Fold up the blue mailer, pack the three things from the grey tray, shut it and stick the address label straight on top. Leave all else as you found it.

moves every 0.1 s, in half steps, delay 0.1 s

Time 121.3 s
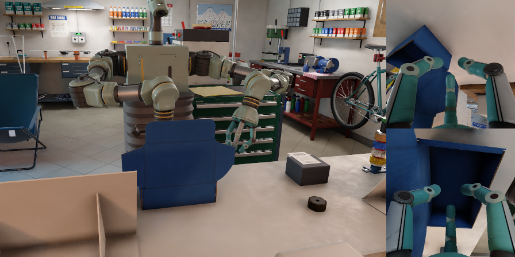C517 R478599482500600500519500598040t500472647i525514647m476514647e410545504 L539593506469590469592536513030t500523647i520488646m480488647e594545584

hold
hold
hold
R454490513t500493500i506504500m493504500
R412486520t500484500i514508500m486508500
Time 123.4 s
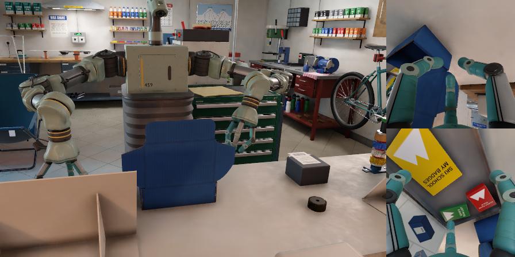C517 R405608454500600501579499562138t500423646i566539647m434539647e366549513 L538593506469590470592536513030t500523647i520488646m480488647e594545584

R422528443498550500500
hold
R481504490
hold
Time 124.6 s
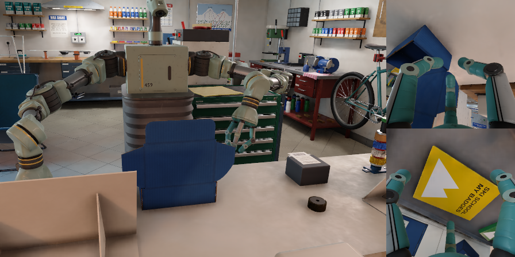C517 R391624444500600500594500534140t500422647i567539647m433539647e372555512 L538593506469590470592536513030t500523647i520488646m480488647e594545584

hold
hold
R499498504
hold
Rt500505500i496498500m504498500
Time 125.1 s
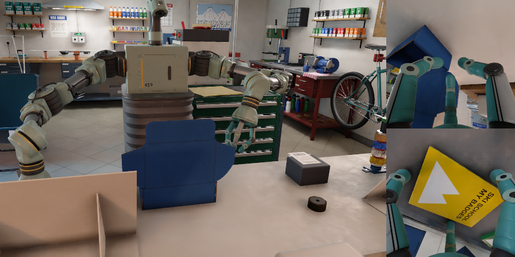C517 R391627444500600500594500534140t500422646i567539647m432539647e373557512 L538593506469590470592536513030t500523647i520488646m480488647e594545584

Rt500513500i489494500m510494500
Rm511494500
Rt500509500i490494500m511494500
Rt500502500i500500501m501500500
Rt500498502i493496502m507496502
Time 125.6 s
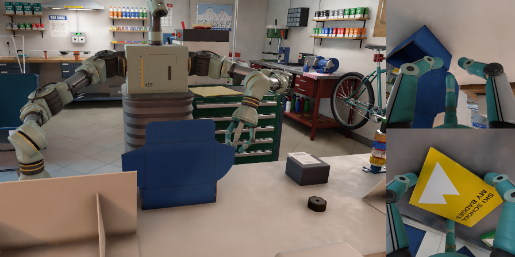C517 R391627444500600500594500534119t500433646i559534646m441534646e373557512 L538593506469590469592536513030t500523647i520488646m480488647e594545584

Rt500504502i485492502m514492502
R501498504t500510502i479488501m520488502
Rm520490501
hold
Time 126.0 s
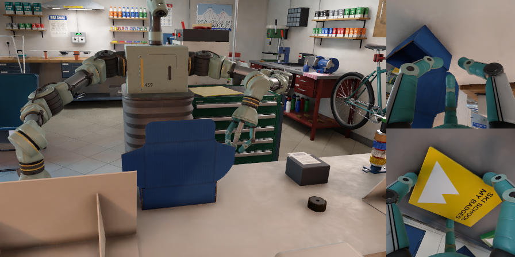C517 R391627444500600500594500534117t500433648i558532647m442532647e373557512 L538593506469590469592536513030t500523647i520488646m480488647e594545584

Ri481491501
hold
Ri480491501
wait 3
R509464512
R522428523
R547390542500502500500
R569374561
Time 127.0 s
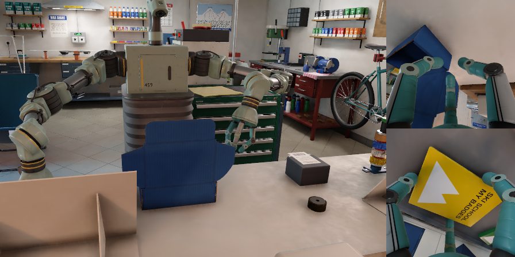C517 R392624445500600500594500534116t500433648i558532647m442531647e371555512 L538593506469590470592536513030t500523647i520488646m480488647e594545584

R594384582500504500500i480492501m520493501e466444504
R614402593500506500500
R628432602
R636458609502508500500
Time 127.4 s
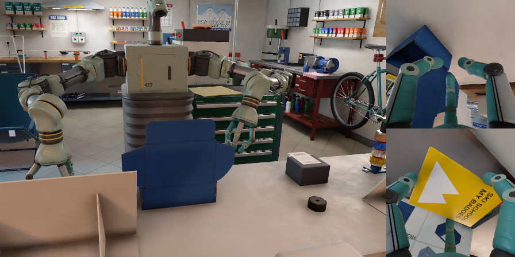C517 R404607455500600499595501532116t500433648i558532647m442531647e364547514 L538592506469590469592536513030t500523647i520488646m480488647e594545584

R643476611502508500500
R645484613502508500500
R645486613501508498500
R647488610501508498500
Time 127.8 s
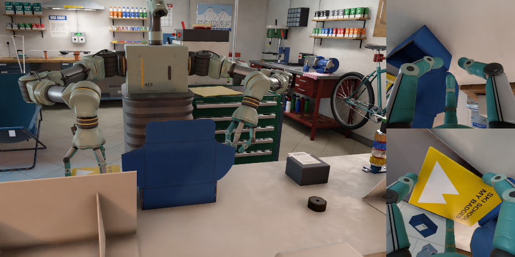C517 R425602471499600499596501528116t500433648i558532647m442532647e367543511 L538593506469590470592536513030t500523647i520488646m480488647e594545584

R651490603
R655494587502506500500
R663502559
R668510531
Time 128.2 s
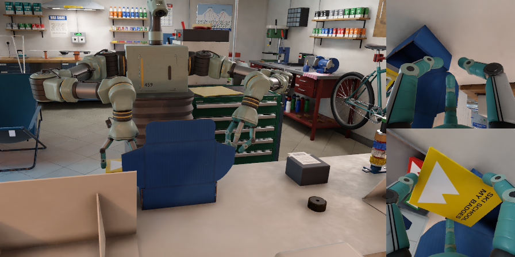C517 R448600486500600499597500525116t500433648i558532647m442532647e380541506 L538593506469590470592536513030t500523647i520488646m480488647e594545584

R674516504e671518485
R666518488500502498500e670526497
R623514488
R570508493
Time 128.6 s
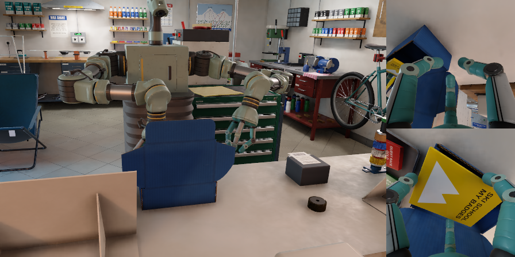C517 R474603489499600500597501524116t500433648i558532647m442532647e405542503 L539593506469590470592536513030t500523647i520488646m480488647e594545584

hold
hold
hold
hold
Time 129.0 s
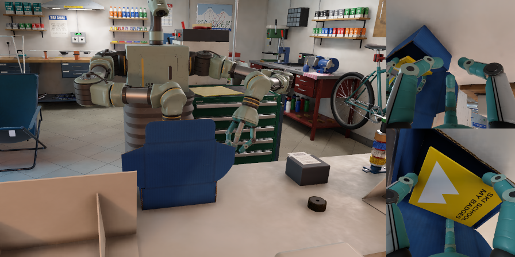C517 R483604488500600500597500523116t500433648i558532647m442532647e414544504 L539593506469590470592536513030t500523647i520488646m480488647e594545584

hold
hold
R500532498
R499568494i479493501m520494501
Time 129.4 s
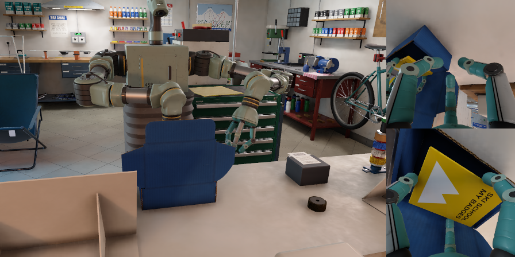C517 R483604488500600500597500523116t500433648i558532647m442532647e414544504 L539593506469590470592536513030t500523647i520488646m480488647e594545584

R497606495
R497618495
R498604499
R498576500
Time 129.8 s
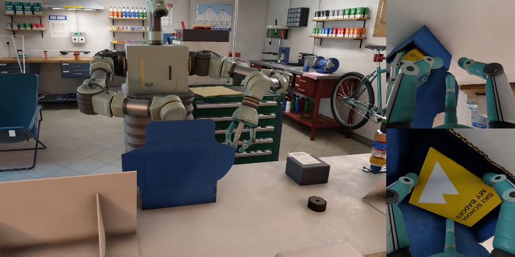C517 R483617487500600500597500523116t500433648i558532647m442532647e415553505 L539593506469590470592536513030t500523647i520488646m480488647e594545584

R497544503
hold
R497506503
hold
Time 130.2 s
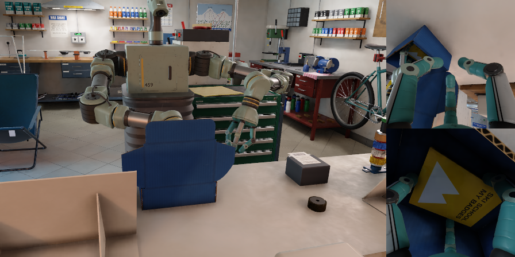C517 R483627486500600500597500523116t500434648i558532647m442532647e416559507 L539593506469590470592536513030t500523647i520488646m480488647e594545584

hold
Rt500506501i484494501m516495501
Rt500502501i495498501m505498501
Rt500499500i501500500m499500500
Rt500498500i502501500m498501500
Rt500497500i502502500m498502500
Rt500496500i503502500m497502500
Rt500494499i504503500m496503500
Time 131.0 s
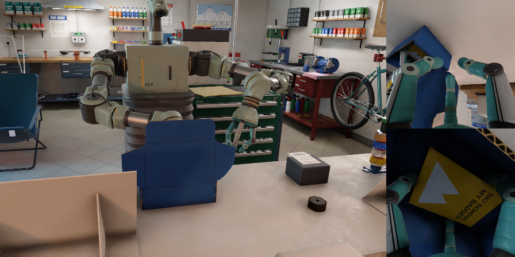C517 R483627486500600500597500523122t500431648i560534647m439534647e416559507 L539593506469590470592536513030t500523647i520488646m480488647e594545584

Rm498502500
Rt500496498i502502500m499502500
Ri501502500
hold
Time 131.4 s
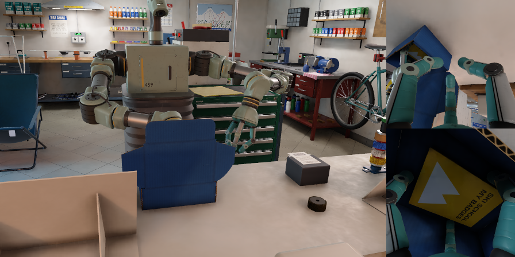C517 R483627486500600500597500523131t500425646i564536647m437536647e416559507 L539593506469590470592536513030t500523647i520488646m480488647e594545584

Rt500501501m499501500
R499492502
R499460502
R499420502t500501500
R498378500m501500500
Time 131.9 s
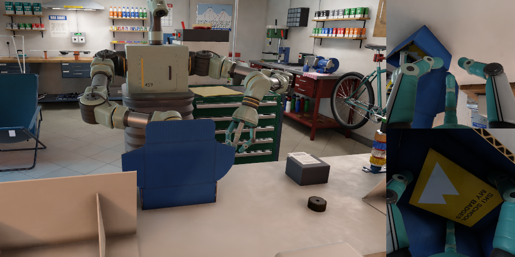C517 R483626487500600500597500523132t500426647i564537647m436537647e416559507 L539593506469590470592536513030t500523647i520488646m480488647e594545584

R496358501i500499500
R496386501
R497430503
hold
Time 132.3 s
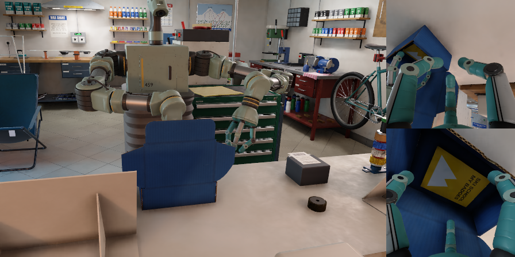C517 R483608486500600499597500523131t500426647i564537647m437537647e414546504 L539593506469590469592536513030t500523647i520488646m480488647e594545584

hold
hold
hold
hold
hold
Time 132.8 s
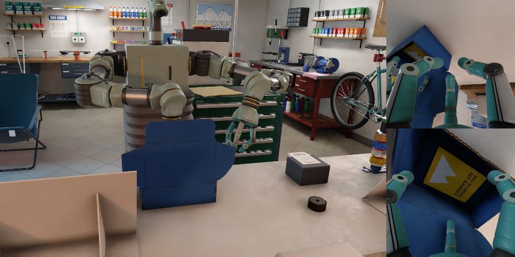C517 R483605487500600500597500523131t500426647i564537647m437537647e414544504 L539593506469590470592536513030t500523647i520488646m480488647e594545584

R496496501
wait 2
R453490501500496500500t500508500i493496500m506496500
R410484502500492500500t500512500i490494500m510494500
R371482497500490498500i490495500m509494500
R355484490501488496500t500507500i490495500m509494500
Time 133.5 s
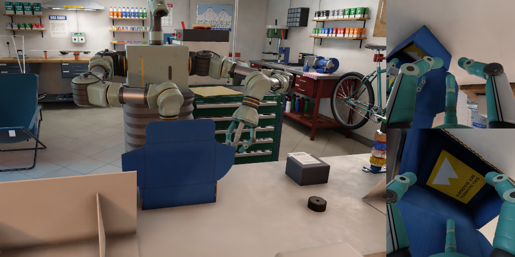C517 R479604486500600500597500524118t500433647i558533647m442534647e410543503 L539593506469590470592536513030t500523647i520488646m480488647e594545584

R352490485501488496500t500504500i490494500m510494500e364510515
R353494479503486495500t500504500i491495500m509495500e368518524
R354496474503486495500t500506500i496498500m504498500
R356498468502486493500t500508500i498499500m502499500
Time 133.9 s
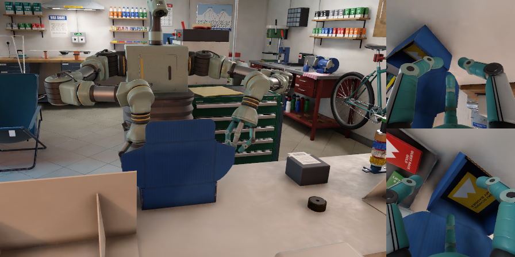C517 R457602484502600500595498531095t500441647i547527647m453527647e388544505 L538593506469590470592536513030t500523647i520488646m480488647e594545584

R364500457501486494500t500499500i496498500m504498500
R375504444501486494500t500503500i489494499m511494499
R396512421501486494500i499500500m501500500
R420520402501484494500i499499500m501500500
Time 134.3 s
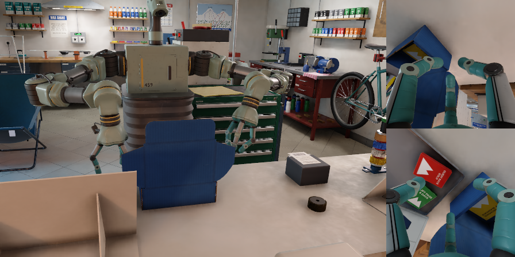C517 R437602478506600501592494538085t500445647i542524647m458524647e371546510 L539593506469590469592536513030t500523647i520488646m480488647e594545584

R455528385501484494500t500502500i505503500m495503500
R490536383499484494500
R534544397497486497500
R567548422498488499500
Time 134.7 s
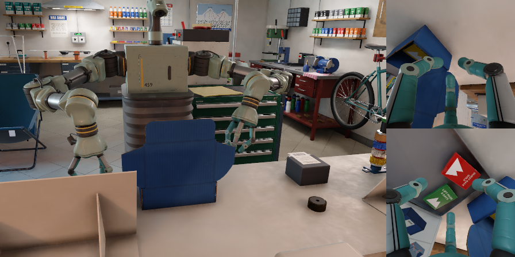C517 R427606462509600503589490545084t500448647i543525646m457525647e372549510 L538593506469590470592536513030t500523647i520488646m480488647e594545584

R565538453
R544522479
R521506495
hold
